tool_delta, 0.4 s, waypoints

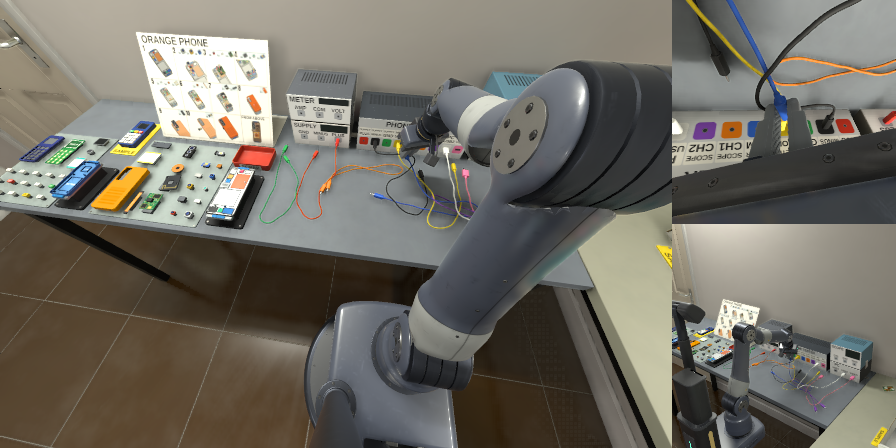R 211 449 536, -11 91 41, -97 0 -26, 10. Base. Camera 1355, 0 84 54, 100 0 0

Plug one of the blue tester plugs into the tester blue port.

R482465533519500540490
